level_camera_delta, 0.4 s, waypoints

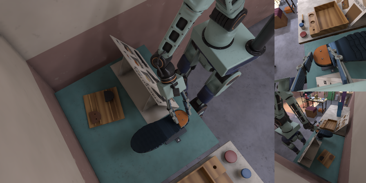R 166 933 287, 34 76 -56, -85 0 -53, 55. Base. Camera 1130, -3 92 39, 100 3 0

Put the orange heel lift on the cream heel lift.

R500500500500500500510 B500500500
